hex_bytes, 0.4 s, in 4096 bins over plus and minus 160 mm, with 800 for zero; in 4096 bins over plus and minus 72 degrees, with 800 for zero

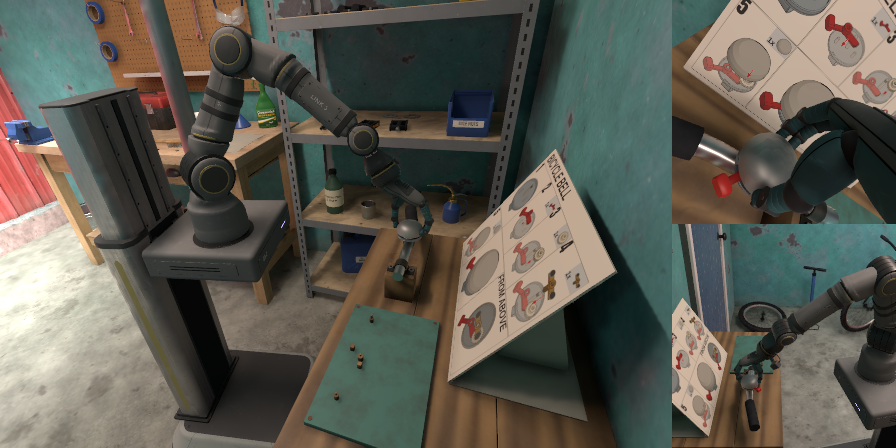R 139 398 653, 0 100 2, 85 1 -53, 49, tips 10 9 104, 20 70 105, 4 70 105. Base. Camera 506, -3 50 86, 100 7 0

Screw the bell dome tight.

80180A7EC7F2800CAB95B800800800800800800800800800800800800
